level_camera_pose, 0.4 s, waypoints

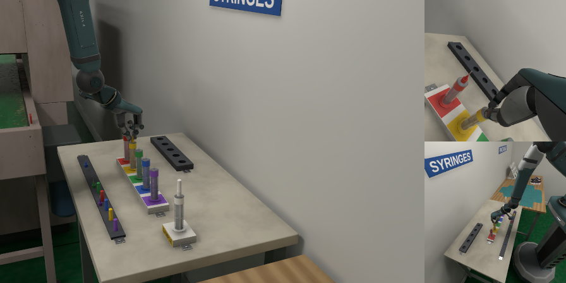R -237 463 1288, 7 100 6, 77 -9 63, 0, tips 15 39 124, 16 57 126, 6 44 69. Base. Camera 597, 1 34 94, 100 -3 0
R441616572507600506577491563000t500500500i500500500m500500500 B500500500

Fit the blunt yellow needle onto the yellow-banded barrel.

R441616572507600506577491563010t500487500i499512500m500500502
